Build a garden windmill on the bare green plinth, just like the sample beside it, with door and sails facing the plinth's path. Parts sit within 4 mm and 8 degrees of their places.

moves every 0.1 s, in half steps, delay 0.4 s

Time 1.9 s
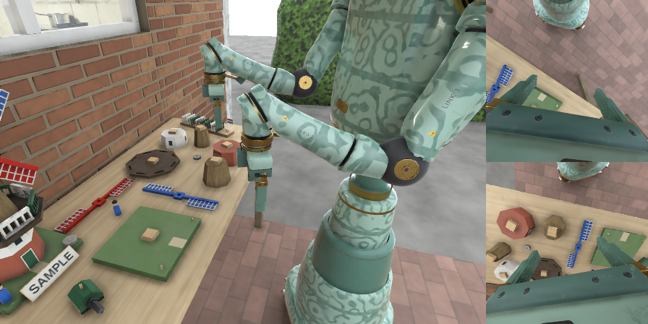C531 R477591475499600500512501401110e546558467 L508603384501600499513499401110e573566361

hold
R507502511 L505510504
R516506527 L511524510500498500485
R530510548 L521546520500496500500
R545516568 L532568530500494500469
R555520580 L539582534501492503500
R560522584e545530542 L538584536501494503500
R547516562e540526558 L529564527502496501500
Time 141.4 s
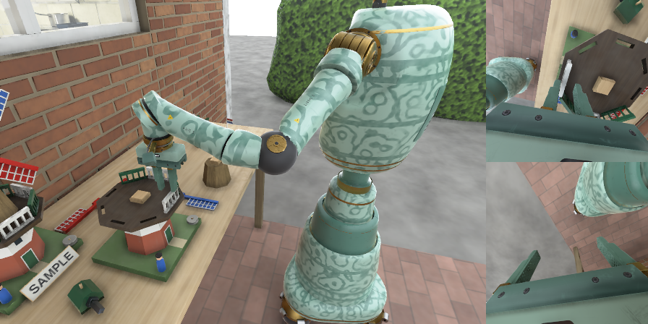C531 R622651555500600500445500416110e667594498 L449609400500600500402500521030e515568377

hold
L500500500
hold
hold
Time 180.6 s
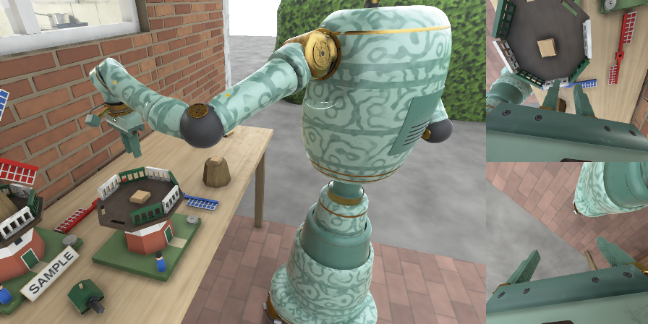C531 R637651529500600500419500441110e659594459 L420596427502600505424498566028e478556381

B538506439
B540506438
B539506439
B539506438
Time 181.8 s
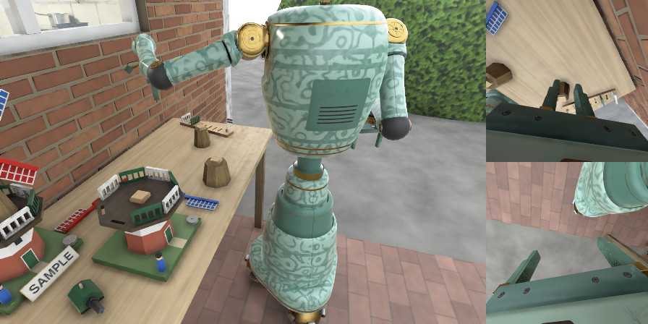C531 R643651536500600500401500489110e628594465 L404597556505600503467499594028e432556486

B513503479
B509502487
B504501494
hold
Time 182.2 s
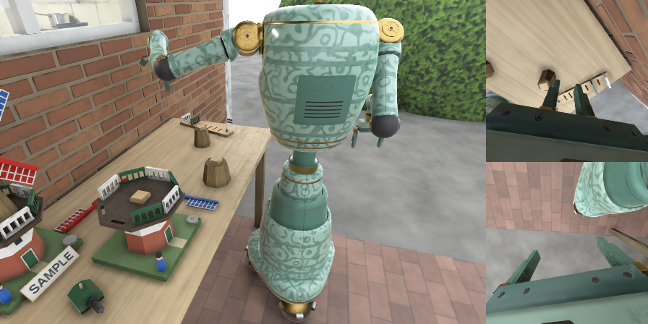C531 R645651538500600500400500501110e621594469 L410597585505600503478499598028e429556514

hold
hold
hold
hold
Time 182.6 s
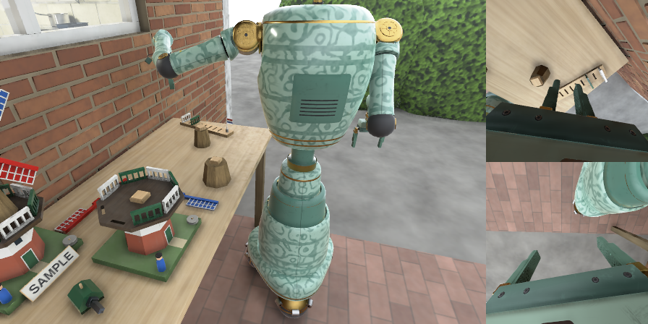C531 R645651538500600500400500505110e619594470 L412597594505600502482499598028e429556524

hold
L505508510500494500500
L511518525498486499500
L517528544497476501500
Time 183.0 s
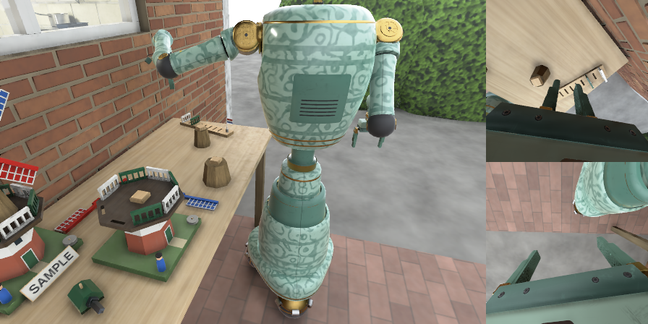C531 R645651538500600500400500504110e618594470 L412597593505600503482498598028e429556524

L523538556497468501500
L526542560497464501500e506500551
L526542561499462502500e519532557
L527544564499462502500
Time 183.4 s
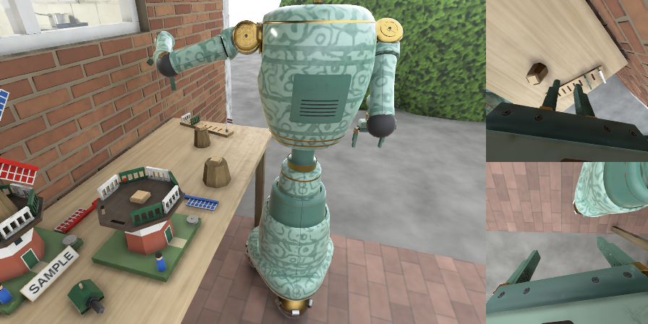C531 R645651538500600500400500504110e619594470 L413599597505600502474500597028e429555526

L527544564499464502500
L528546566499464502500
L529544565499464502500
L530544563499464504500
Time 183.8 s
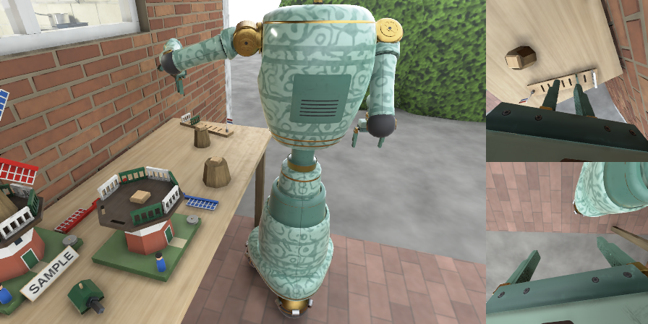C531 R645651538500600500400500504110e619594470 L419609610503600501449501586028e430555537

L526542560499466504500
L523532550501472503500
L516520533501480503500
L508512515
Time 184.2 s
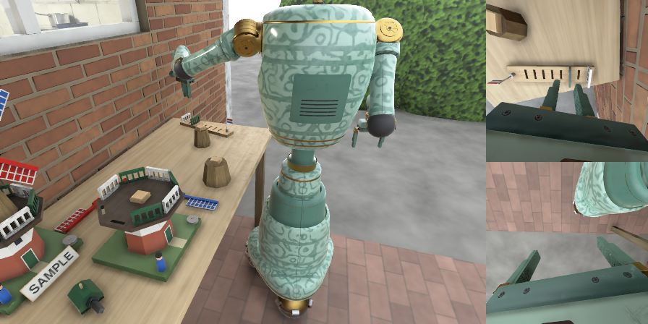C531 R645651538500600500400500504110e618594470 L424619623502600500428502569028e439564551

L503504505
hold
hold
hold
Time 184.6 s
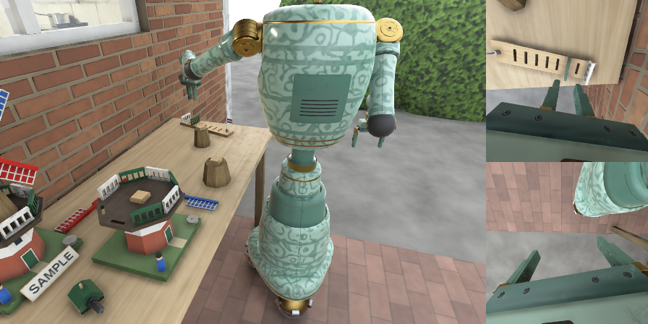C531 R645651538500600500400500504110e618594470 L428625632501600500416501555028e447567563

hold
R500504500 L500504500
R500516500e499514502 L500516500e500518500
R501532498e497528501 L500534500e496536501
R501546498e495538503 L500548500e494546500
R500552500e490538505 L500554500e496546501
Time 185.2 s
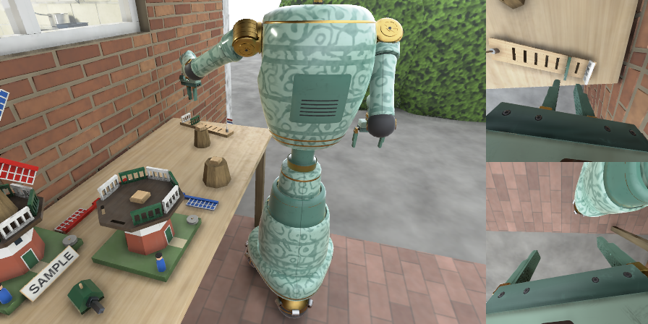C531 R645651538500600500400500504110e618594470 L428626633500600500416500555028e448568563

R498546499500500500500e492536506 L501546498e494542500
R498536499e495534503 L500536500500500500500e492538499
R500538500e495534503 L500538500e490538499
R502538501e495534503 L500536500e488536498
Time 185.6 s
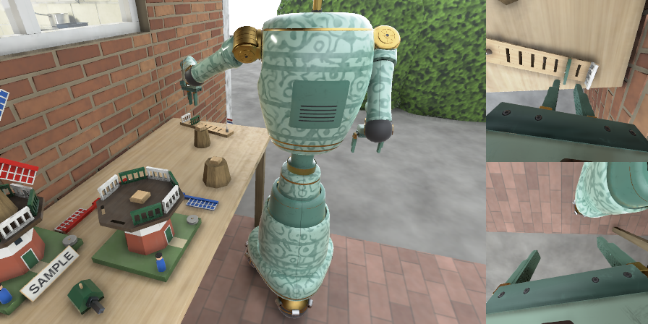C531 R645660538500600500400500504110e618599470 L428634633500600500416500555028e447574563

R500528500e500532500 L500526500e485532495
R500512500 Le487514496
L501498498
hold
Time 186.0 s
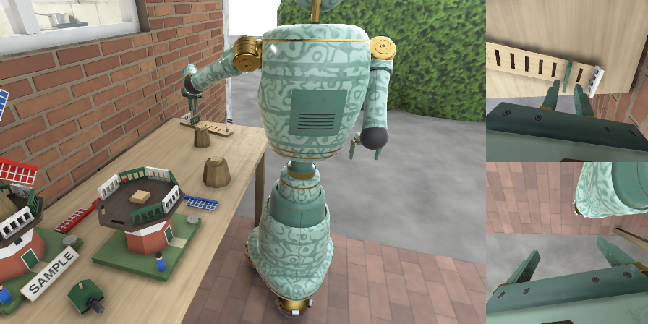C531 R645669538500600500400500504110e616607471 L428643633500600500416500555028e445583563

hold
hold
hold
L500500500
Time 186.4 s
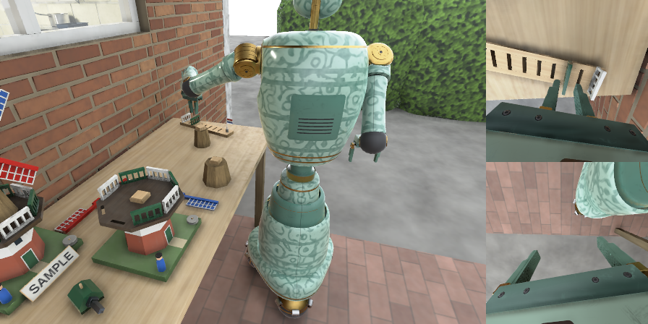C531 R645671538500600500400500504110e616611471 L428645633500600500416500555028e443587562

hold
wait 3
L502500501
hold
hold
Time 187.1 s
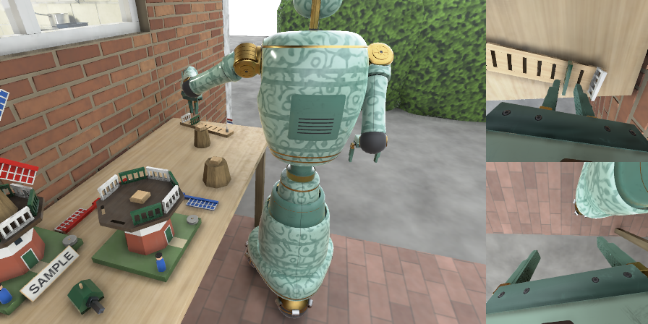C531 R645671538500600500400500504110e616611471 L428646633500600500416500555028e443587562

hold
L501510503502498501500
L503522503
L501532503499498502500
L501538503
L502534501
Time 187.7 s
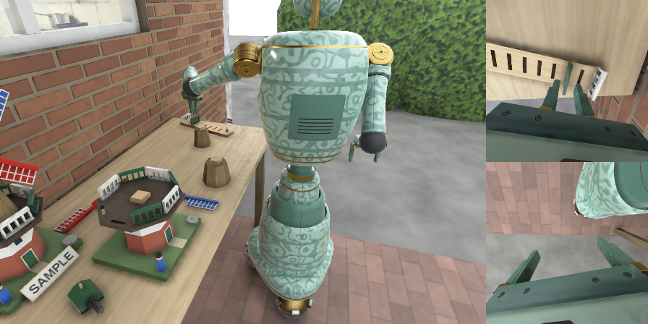C531 R645671538500600500400500504110e616611471 L428646633500600500416500555028e443587562

L501524498
L499514497
L500504500
hold
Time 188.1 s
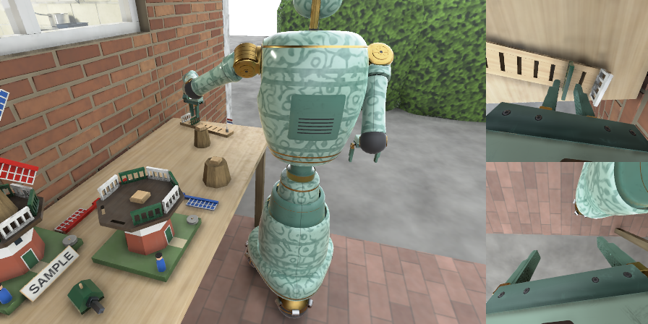C531 R645671538500600500400500504110e616611471 L429652633499600500416500554028e445589564

L500498500502500501472
hold
L498498499500500500500
hold
